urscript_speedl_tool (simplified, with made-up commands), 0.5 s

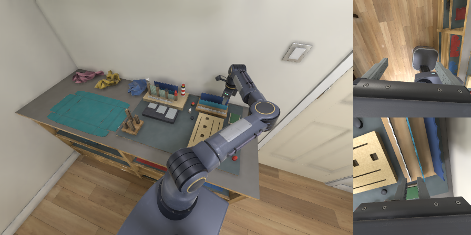R 314 618 623, -1 100 0, 53 0 85, 22. L -587 249 -45, 0 100 0, 54 0 84, 110. Base. Head -57 51. Camera 747, 0 78 62, 100 0 0

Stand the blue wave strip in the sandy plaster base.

right: speedl(in_tool([0.094, 0.116, 0.007, -0.01, -0.01, -0.38]), a=5)
right: rq_move(204)
left: speedl(in_tool([0.001, 0.000, 0.000, 0.00, 0.00, 0.00]), a=5)
left: rq_move(0)
set_base([0.000, 0.000, 0.000])
set_head([0.00, 0.00])
